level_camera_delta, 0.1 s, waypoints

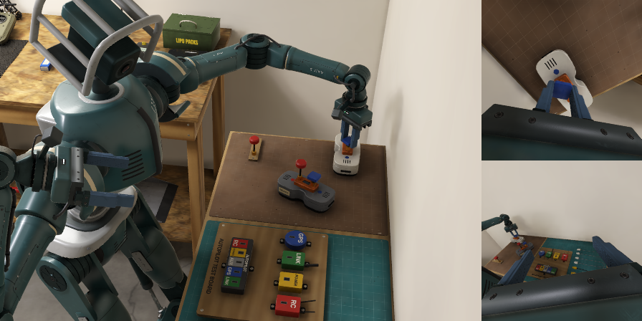R -199 701 850, 94 29 19, 22 -8 -97, 110. L 327 1070 1489, 1 100 0, -57 0 82, 29. Base. Camera 1162, 1 61 79, 100 -1 0

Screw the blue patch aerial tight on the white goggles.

R501501500 L500504500500553500493 B500500500
